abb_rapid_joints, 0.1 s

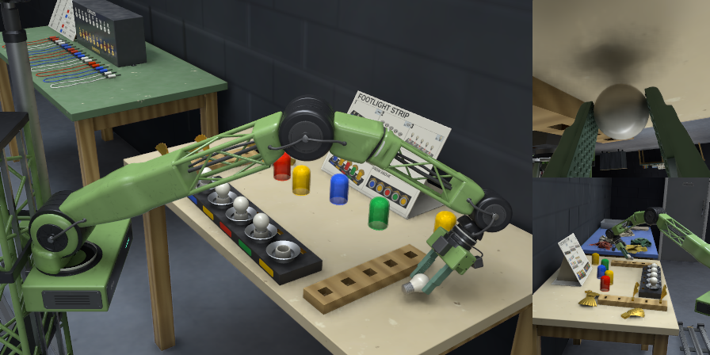R joints 7 60 59 -13 98 -27, 951 -171 38, -61 -15 -78, 34 -93 -9, 43. Torso joints 547. Base. Camera 580 -1455 959, 0 90 -44, 100 0 0
MoveAbsJ [7.4,60.4,58.6,-13.2,98.0,-27.0], vmax, fine, tool0;
g_MoveTo 42.9;
Set_torso [546.7];
Set_base [0.0,0.0,0.0];

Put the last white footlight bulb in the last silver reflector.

MoveAbsJ [7.7,56.2,66.6,-9.5,94.1,-41.3], vmax, fine, tool0;
g_MoveTo 40.7;
Set_base [0.0,0.1,0.0];
